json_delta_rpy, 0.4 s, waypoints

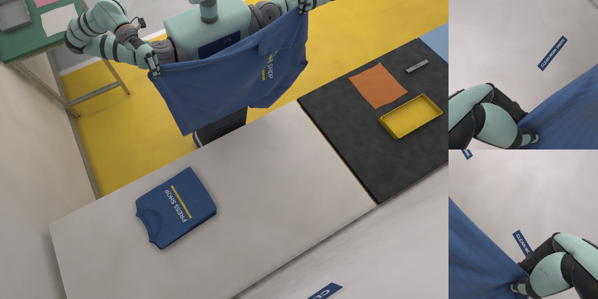R 193 -281 1457, 49 -1 -87, 83 30 47, 0, tips 10 31 105, 18 39 104, 3 39 105. L 194 262 1457, 44 -16 -88, -83 30 -47, 0, tips 13 -29 105, 18 -41 105, 4 -40 106. Base. Camera 727 -314 2051, -33 15 -93, 47 88 -3

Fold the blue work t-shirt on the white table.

{"right": {"position": {"x": 0.9, "y": 0.4, "z": -34.4}, "thumb": {"thumb_x": 7.3, "thumb_y": 33.5, "thumb_z": -17.3}, "index": {"index_x": -4.2, "index_y": -20.0, "index_z": -11.9}, "middle": {"middle_x": 2.0, "middle_y": -10.6, "middle_z": -6.4}}, "left": {"position": {"x": 1.0, "y": 0.1, "z": -34.2}, "thumb": {"thumb_x": 3.8, "thumb_y": -34.7, "thumb_z": -17.9}, "index": {"index_x": -2.7, "index_y": 21.0, "index_z": -11.7}, "middle": {"middle_x": 1.5, "middle_y": 11.9, "middle_z": -7.7}}}
